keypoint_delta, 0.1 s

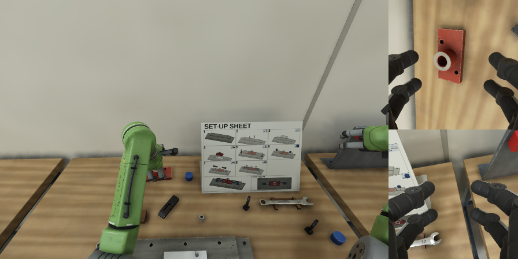R 526 371 443, 11 71 70, 99 -1 -15, 39, tips 18 -28 147, 18 28 147, -18 28 147, -18 -28 147. L -137 517 476, 4 89 45, 12 44 -89, 78, tips 18 47 147, 18 -47 147, -18 -47 147, -18 47 146. Base. Camera 658, 0 58 81, 100 0 0

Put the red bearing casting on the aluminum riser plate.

R501499498495500501504501499t500500500i500500500m500500500r500500500 L501499498499502497498497505t500501500i500499500m500500500r500500500 B522518500
